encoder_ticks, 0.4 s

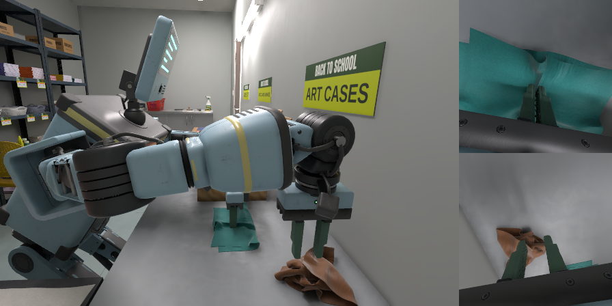R joints 144 46 -99 61 102 -99 -81, 626 -414 134, 0 5 -100, -100 -10 -1, 29. L joints 125 -8 -87 72 88 -94 87, 490 -122 14, 0 1 -100, -10 99 1, 4. Torso joints 272. Base. Camera 495 -791 398, -3 97 -23, 100 3 2
3683,2573,924,2742,3203,919,1131,29,3466,1953,1063,2871,3052,984,3034,4,272,0,0,2048

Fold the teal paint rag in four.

3683,2573,923,2743,3203,919,1131,29,3472,1955,1069,2876,3056,976,3037,0,272,0,0,2048
